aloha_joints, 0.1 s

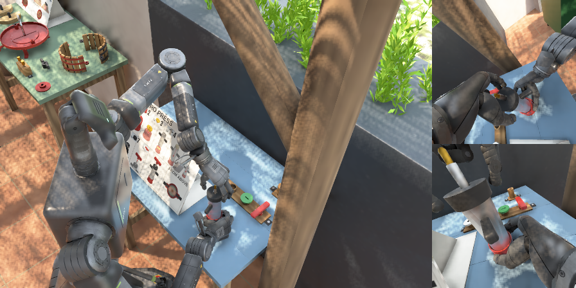R joints 30 23 -70 103 23 -31 81, 343 136 28, -21 79 -58, 97 26 -1, 52, tips 16 14 124, 24 81 126, 7 81 125, -10 43 55, -22 42 50. L joints 107 58 -117 140 53 -54 62, 341 142 172, 0 1 -100, -84 55 1, 69, tips 15 -5 124, 24 -89 126, 7 -89 126, -10 -40 66, -22 -39 60. Torso joints 380. Base. Camera 298 -715 1352, 3 68 -74, 100 -3 2
[1.864, 1.017, -2.041, 2.442, 0.924, -0.935, 1.078, 0.72, 0.015, -0.005, 0.124, 0.024, -0.089, 0.126, 0.007, -0.089, 0.126, -0.010, -0.040, 0.066, -0.022, -0.039, 0.060, 0.516, 0.399, -1.230, 1.806, 0.401, -0.536, 1.415, 0.55, 0.016, 0.014, 0.124, 0.024, 0.081, 0.126, 0.007, 0.081, 0.125, -0.010, 0.043, 0.055, -0.022, 0.042, 0.050, 0.380, 0.000, 0.000, 0.000]

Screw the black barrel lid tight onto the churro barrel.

[1.780, 0.866, -1.947, 2.492, 0.818, -1.333, 1.648, 0.73, 0.015, -0.005, 0.124, 0.024, -0.088, 0.126, 0.007, -0.088, 0.126, -0.010, -0.040, 0.066, -0.021, -0.039, 0.059, 0.517, 0.400, -1.231, 1.806, 0.404, -0.535, 1.415, 0.39, 0.018, 0.050, 0.115, 0.022, 0.063, 0.123, 0.006, 0.063, 0.121, -0.010, 0.043, 0.055, -0.022, 0.042, 0.050, 0.380, 0.000, 0.000, 0.000]
